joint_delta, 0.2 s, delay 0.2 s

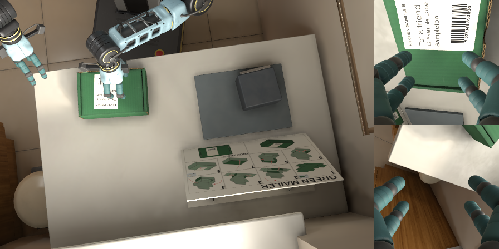R joints 20 52 -42 130 35 -82 10, 432 -185 970, 41 9 -91, 62 71 35, 75, tips 18 -45 131, 19 46 131, -19 46 131, -19 -46 131. L joints 22 13 -44 104 14 -103 50, 442 70 920, 22 4 -97, -97 -6 -23, 59, tips 19 38 131, 19 -37 131, -19 -37 131, -19 37 131. Torso joints 811. Base. Camera 685 307 2134, -12 -1 -99, -10 99 0

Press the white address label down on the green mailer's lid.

R500500500500500500500501t500500500i500500500m500500500r500500500 L431719578670614526336499t500500500i500500500m500500500r500500499 B500500500
